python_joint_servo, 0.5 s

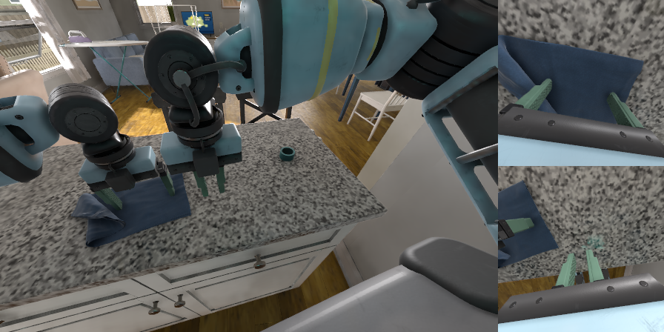R joints 148 18 -98 104 -65 84 -95, 431 -26 999, 0 0 -100, -4 -100 0, 21. L joints 135 32 -97 100 101 -88 69, 510 129 934, 1 0 -100, 2 -100 0, 104. Torso joints 348. Camera 211 -27 1254, 69 -23 -69, -32 -95 0
right.servo_j([2.585, 0.319, -1.717, 1.817, -1.134, 1.471, -1.659])
right.gripper.move(0.021)
left.servo_j([2.356, 0.555, -1.701, 1.753, 1.764, -1.531, 1.205])
left.gripper.move(0.104)
torso.move(0.348)

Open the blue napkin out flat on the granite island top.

right.servo_j([2.584, 0.319, -1.717, 1.817, -1.135, 1.471, -1.660])
left.servo_j([2.417, 0.595, -1.661, 1.778, 1.828, -1.594, 1.366])
left.gripper.move(0.072)
